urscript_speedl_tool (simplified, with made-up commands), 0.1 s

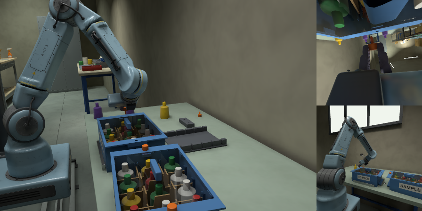R -133 261 1011, -22 65 73, -96 0 -29, 16. Base. Camera 401, -1 25 97, 100 4 0

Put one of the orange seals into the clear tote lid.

speedl(in_tool([0.019, 0.007, 0.002, 0.02, -0.22, 0.03]), a=5)
rq_move(255)
set_base([0.000, 0.000, 0.00])
